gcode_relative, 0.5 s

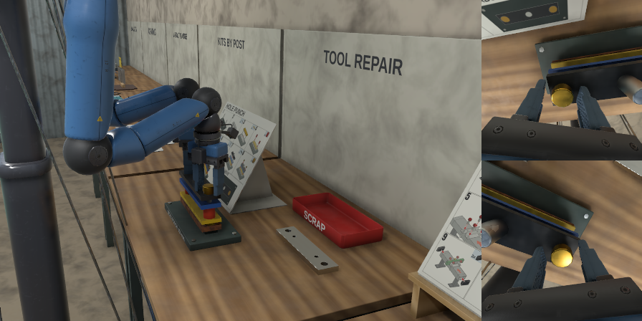R 312 -127 144, 0 0 -100, 56 -83 0, 52. L 314 63 144, 0 0 -100, -34 -94 0, 50. Base. Camera -29 -1218 569, 35 89 -29, 93 -37 0

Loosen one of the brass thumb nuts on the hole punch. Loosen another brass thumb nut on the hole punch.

T1 G91 G1 X0.2 Y-0.1 Z-0.5 A0.0 B0.1 C1.0 S0.0
T2 G91 G1 X0.6 Y-0.4 Z0.3 A-0.1 B0.1 C0.9 S0.3
